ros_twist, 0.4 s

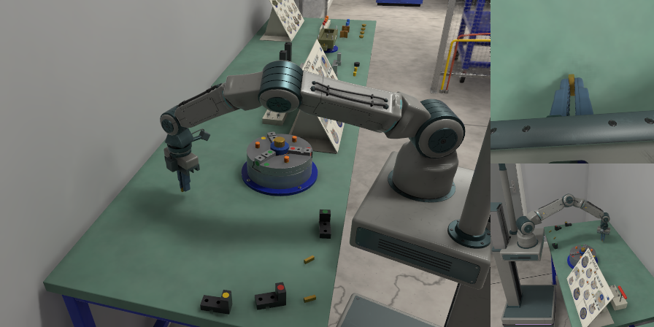R 694 193 885, 1 0 -100, -96 28 0, 7. Base. Camera -47 1029 1679, 44 -71 -55, -86 -51 -4

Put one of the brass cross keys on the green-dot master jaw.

twist: {linear: {x: -0.139, y: -0.140, z: 0.085}, angular: {x: -0.01, y: 0.00, z: 1.26}}
gripper: {position: 0.000}
cmd_vel: {linear: {x: 0.000, y: 0.000}, angular: {z: 0.000}}
